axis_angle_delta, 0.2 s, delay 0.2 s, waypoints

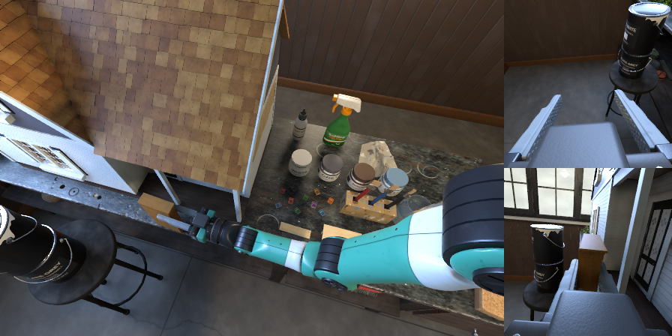R 515 -264 129, 100 -9 0, -9 -100 -1, 26. L 535 200 173, 84 0 -54, 0 -100 0, 80. Base. Camera 217 -67 776, 13 -52 -85, -97 -25 0

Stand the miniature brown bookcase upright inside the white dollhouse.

right position: -2.8 6.1 4.0; rotation: -0.01 -0.05 1.00 12.5; gripper: 0.0
left position: -0.4 0.0 1.4; rotation: -0.01 -1.00 0.00 3.2
